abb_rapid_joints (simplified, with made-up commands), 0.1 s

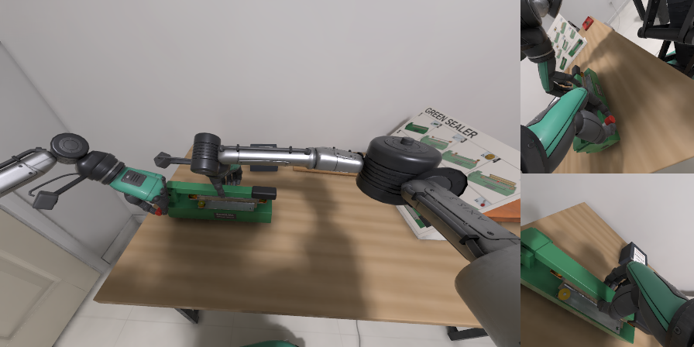R joints 90 18 -88 96 46 -91 88, 529 21 104, -3 -3 -100, 98 -19 -2, 25, tips 15 26 124, 21 66 125, 4 66 125, -13 66 121, -28 64 109. L joints 69 59 -62 97 109 -76 -74, 480 197 97, 11 -2 -99, 22 98 0, 5, tips 16 -32 124, 16 -59 126, 7 -45 62, -10 -43 56, -22 -42 51. Torso joints 231. Base. Head -10 33. Camera 149 -15 490, 74 -15 -66, -17 -98 2
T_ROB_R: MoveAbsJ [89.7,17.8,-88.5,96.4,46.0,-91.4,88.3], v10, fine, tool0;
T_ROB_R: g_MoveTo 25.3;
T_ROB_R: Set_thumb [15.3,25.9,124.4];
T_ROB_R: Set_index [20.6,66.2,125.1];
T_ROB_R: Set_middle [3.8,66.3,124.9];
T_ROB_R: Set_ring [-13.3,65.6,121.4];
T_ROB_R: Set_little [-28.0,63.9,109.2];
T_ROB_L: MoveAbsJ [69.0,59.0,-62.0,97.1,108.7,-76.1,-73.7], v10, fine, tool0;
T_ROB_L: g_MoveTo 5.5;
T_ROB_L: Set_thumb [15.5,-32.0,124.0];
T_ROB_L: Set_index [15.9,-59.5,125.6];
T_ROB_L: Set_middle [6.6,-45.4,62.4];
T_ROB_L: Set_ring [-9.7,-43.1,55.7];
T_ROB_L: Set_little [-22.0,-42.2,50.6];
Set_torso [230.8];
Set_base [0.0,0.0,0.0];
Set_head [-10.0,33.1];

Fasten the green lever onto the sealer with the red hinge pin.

T_ROB_R: MoveAbsJ [89.4,17.5,-88.8,96.3,45.2,-91.5,89.1], v30, fine, tool0;
T_ROB_R: g_MoveTo 10.4;
T_ROB_R: Set_thumb [15.1,37.2,121.8];
T_ROB_R: Set_index [21.1,59.7,124.3];
T_ROB_R: Set_middle [4.0,64.4,124.8];
T_ROB_R: Set_ring [-13.1,63.9,120.9];
T_ROB_R: Set_little [-27.9,63.8,109.2];
T_ROB_L: g_MoveTo 0.0;
T_ROB_L: Set_thumb [16.0,-42.8,121.1];
T_ROB_L: Set_index [17.6,-49.2,121.4];
T_ROB_L: Set_middle [6.6,-45.4,62.3];
T_ROB_L: Set_ring [-9.8,-43.3,55.6];
T_ROB_L: Set_little [-21.3,-41.3,51.2];
Set_base [-0.2,0.0,0.0];
